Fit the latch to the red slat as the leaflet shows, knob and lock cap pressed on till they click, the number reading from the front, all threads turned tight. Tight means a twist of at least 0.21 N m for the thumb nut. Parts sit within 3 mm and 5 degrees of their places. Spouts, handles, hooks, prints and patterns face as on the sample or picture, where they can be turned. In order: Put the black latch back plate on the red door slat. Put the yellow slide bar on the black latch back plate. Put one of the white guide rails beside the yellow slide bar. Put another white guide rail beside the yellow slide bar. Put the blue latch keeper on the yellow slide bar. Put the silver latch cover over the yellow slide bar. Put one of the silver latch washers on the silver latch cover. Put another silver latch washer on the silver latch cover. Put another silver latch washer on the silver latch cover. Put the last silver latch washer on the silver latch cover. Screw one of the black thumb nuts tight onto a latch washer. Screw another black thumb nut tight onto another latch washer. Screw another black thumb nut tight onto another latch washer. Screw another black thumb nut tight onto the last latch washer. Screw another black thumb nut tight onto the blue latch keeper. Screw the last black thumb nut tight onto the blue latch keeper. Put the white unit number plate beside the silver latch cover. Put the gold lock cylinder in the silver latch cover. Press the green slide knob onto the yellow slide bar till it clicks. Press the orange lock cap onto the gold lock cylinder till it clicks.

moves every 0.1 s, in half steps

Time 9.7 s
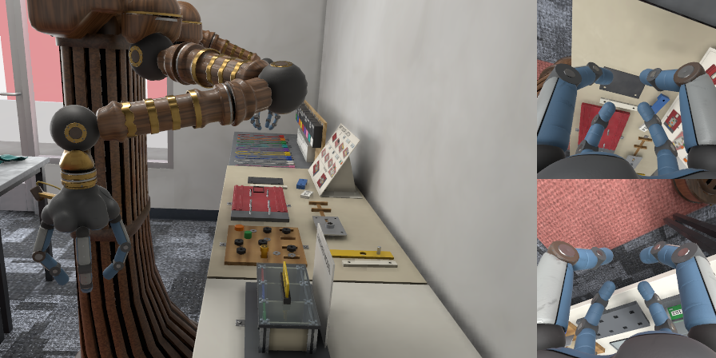C517 R418611446500600500592500538060t500460679i540500679m500540679r460500679e507522494 L495598805500600500544500590059t500540679i539500679m500461679r461500679e397491795

E574503
hold
hold
hold
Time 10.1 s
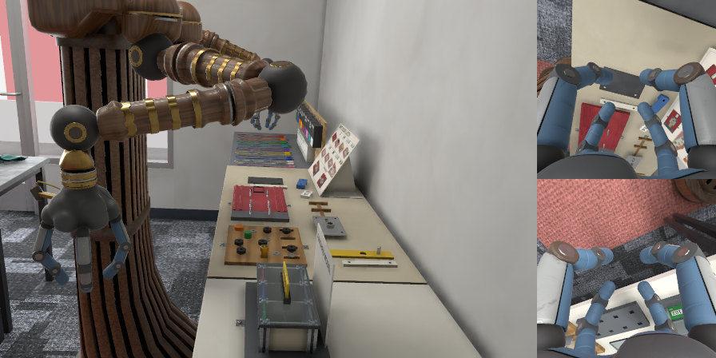C517 R418611446500600500592500538060t500460679i540500679m500540679r460500679e507522494 L495598805500600500544500590059t500540679i539500679m500461679r461500679e397491795

hold
hold
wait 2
B500496500
B500485500
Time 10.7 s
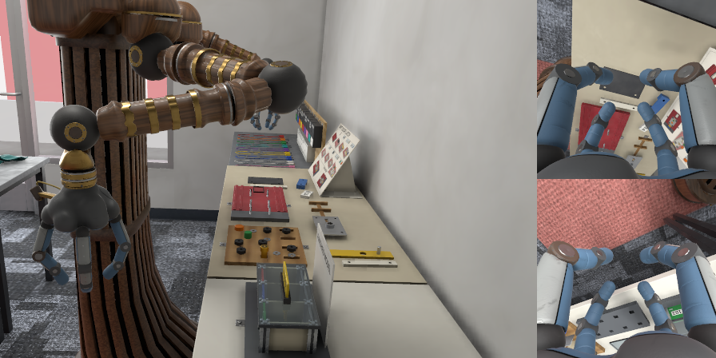C517 R418610446500600500592500538060t500460679i540500679m500540679r460500679e507522494 L495598805500600500544500590059t500540679i539500679m500461679r461500679e397491794

B500473501
B500467501
B500472500
hold
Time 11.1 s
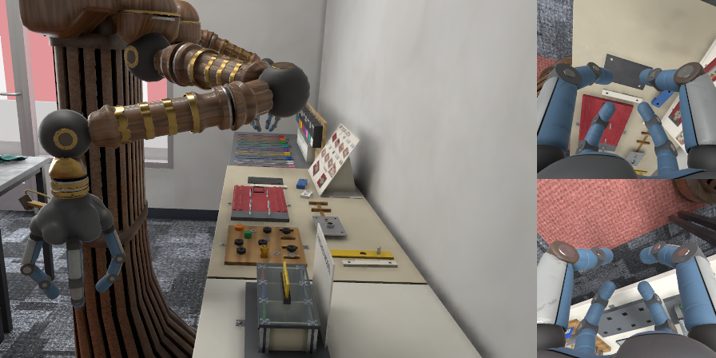C517 R419611432500600500592500539060t500460679i540500679m500540679r460500679e507522481 L495597791500600500544500590059t500540679i539500679m500461679r461500679e398491782

hold
hold
hold
hold
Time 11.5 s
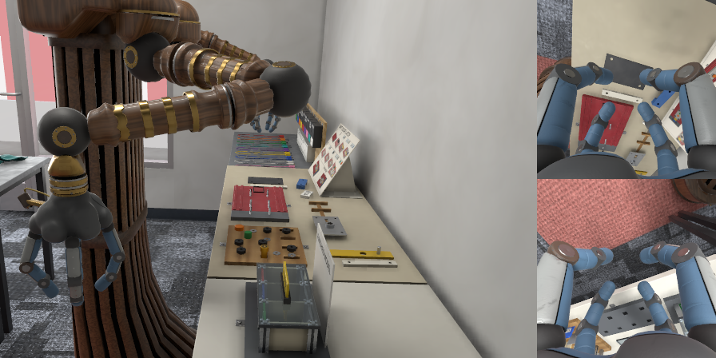C517 R419609435500600500592500539060t500460679i540500679m500540679r460500679e508521482 L495599793500600499544501590059t500540679i539500679m500461679r461500679e398492782

hold
hold
hold
hold
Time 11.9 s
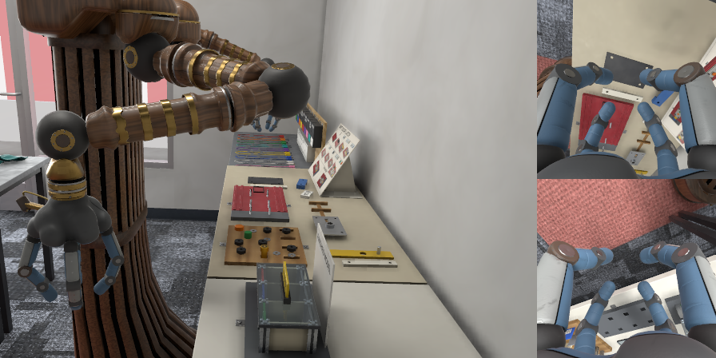C517 R419611432500600500592500538060t500460679i540500679m500540679r460500679e507522481 L495597791500600500544500590059t500540679i539500679m500461679r461500679e398491782

hold
Lt500501500i501500501m500499500r499500501
Lt500510503i515500504m500489503r485500504
Lt500533506i548500506m500467506r452500506
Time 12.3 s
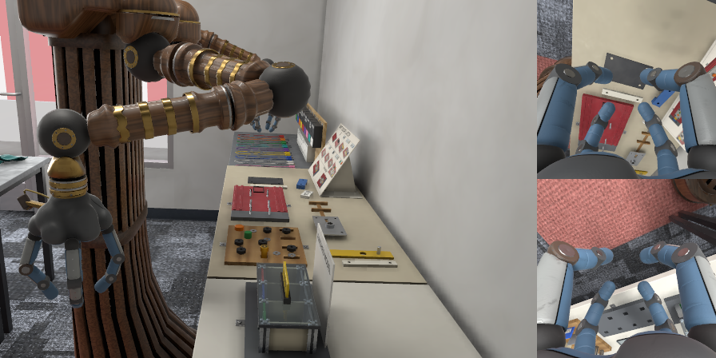C517 R419610433500600500592500538060t500460679i540500679m500540679r460500679e508522481 L495598792500600500544500590064t500542680i543500680m500458679r457500680e398491782

Lt500551504i580500494m500445503r420500494
Lt500555497i585500477m500443497r415500477
Li557500475m500461494r443500475
Lt500520495i528500482r472500482
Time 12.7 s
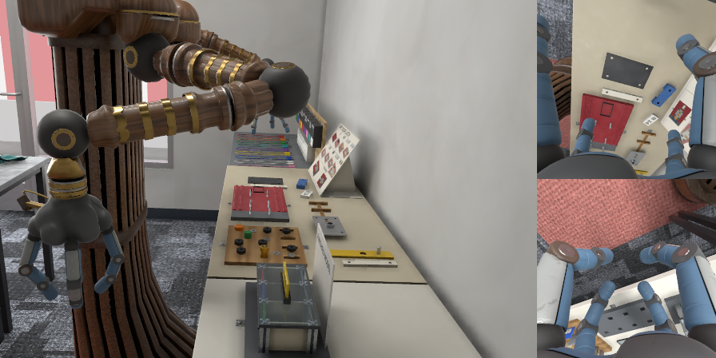C517 R419611433500600500592500538060t500460679i540500679m500540679r460500679e508522481 L495598792500600500544500590187t500604681i634500667m500397681r366500667e398491782

Li511500491r488500490
Li505500495
Lt500499500
L499500498t500493500i503500497m500502500
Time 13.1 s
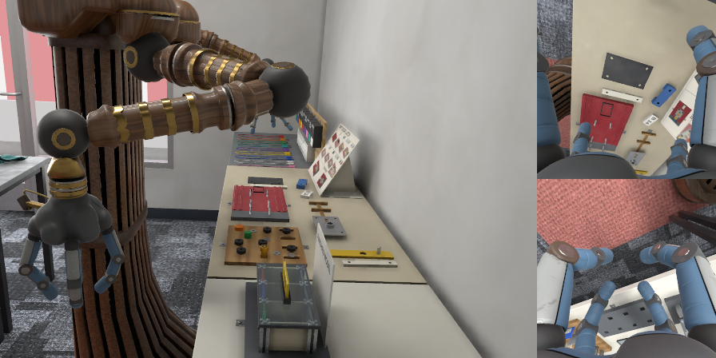C517 R419611433500600500592500538060t500460679i540500679m500540679r460500679e508522481 L495598792500600500544500590195t500611679i641500662m500391679r358500661e398491782

L499508496500498500500t500487500m500508500
L500520492500496500500t500489500m500511500
L502534486500494500500t500491499m500511499
L504544483500490500500t500494499m500510499
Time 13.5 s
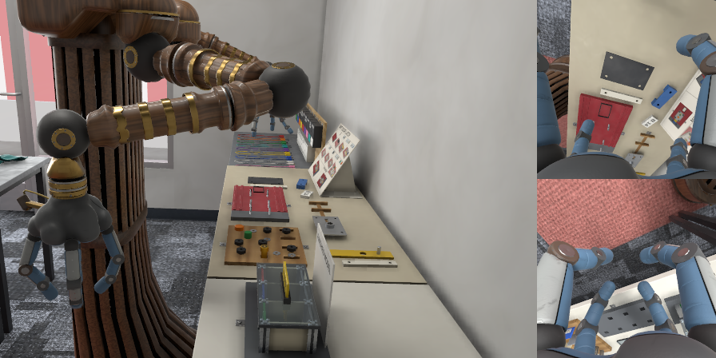C517 R419611433500600500592500538060t500460679i540500679m500540679r460500679e508522481 L496602790500600500541500591174t500597679i642500661m500403679r358500661e399494782

L505556479500484500500t500495500m500511500
L506568475500480498500t500495500m500512500
L507578471500478498500t500493500m500512500
L510584468500474500500t500492500m500512500
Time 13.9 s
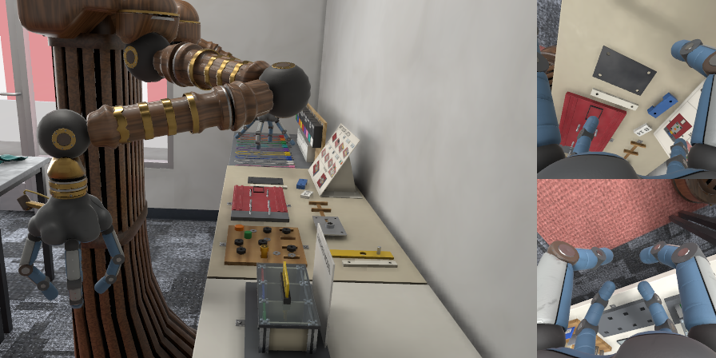C517 R419611433500600500592500538060t500460679i540500679m500540679r460500679e508522481 L498617785500600499528500596153t500589679i642500661m500417679r358500661e403502784

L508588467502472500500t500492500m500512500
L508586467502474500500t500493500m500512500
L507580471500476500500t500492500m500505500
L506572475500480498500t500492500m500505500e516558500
